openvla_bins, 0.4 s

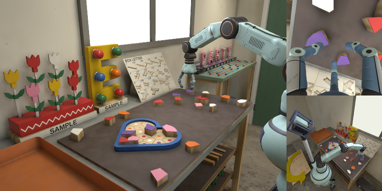R 295 -61 1466, 1 95 30, -66 23 -72, 63, tips 0 -39 147, 34 20 147, -34 20 147. Base. Camera 481, -2 -95 -31

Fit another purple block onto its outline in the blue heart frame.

138 131 149 127 122 128 112 128 128 128 128 128 128 128 128 128 128 128 128
